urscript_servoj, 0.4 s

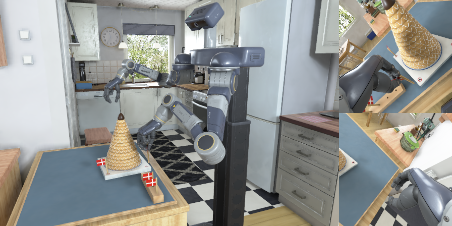R joints 86 80 -69 102 84 -75 1, 457 -386 290, 1 0 -100, 98 20 1, 23, tips 15 28 124, 24 66 125, 6 65 125, -10 40 66, -22 39 60. L joints 44 45 -97 127 15 -94 60, 371 61 142, 0 0 -100, -98 19 0, 0, tips 15 -41 124, 24 -51 125, 6 -53 124, -10 -43 56, -22 -41 51. Torso joints 640. Base. Camera 634 1098 547, -33 -92 -22, -94 34 -1
servoj([1.5066, 1.4038, -1.2088, 1.7845, 1.4594, -1.3032, 0.0213]) # right
rq_move(194) # right
set_thumb([0.015, 0.028, 0.124]) # right
set_index([0.024, 0.066, 0.125]) # right
set_middle([0.006, 0.065, 0.125]) # right
set_ring([-0.010, 0.040, 0.066]) # right
set_little([-0.022, 0.039, 0.060]) # right
servoj([0.7593, 0.7938, -1.6978, 2.2207, 0.2644, -1.6372, 1.0559]) # left
rq_move(255) # left
set_thumb([0.015, -0.041, 0.124]) # left
set_index([0.024, -0.051, 0.125]) # left
set_middle([0.006, -0.053, 0.124]) # left
set_ring([-0.010, -0.043, 0.056]) # left
set_little([-0.022, -0.041, 0.051]) # left
set_torso([0.640])
set_base([0.000, 0.000, 0.0000])

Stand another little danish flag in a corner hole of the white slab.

servoj([1.5065, 1.4049, -1.2076, 1.7846, 1.4608, -1.3042, 0.0219]) # right
rq_move(195) # right
set_middle([0.006, 0.066, 0.125]) # right
set_ring([-0.010, 0.040, 0.065]) # right
set_little([-0.021, 0.039, 0.060]) # right
servoj([0.4870, 0.7089, -1.6074, 2.1435, 0.0980, -1.8867, 1.3159]) # left
set_thumb([0.017, -0.058, 0.117]) # left
set_index([0.021, -0.041, 0.121]) # left
set_middle([0.005, -0.046, 0.121]) # left
set_little([-0.021, -0.041, 0.051]) # left
set_base([0.000, 0.000, 0.0002])
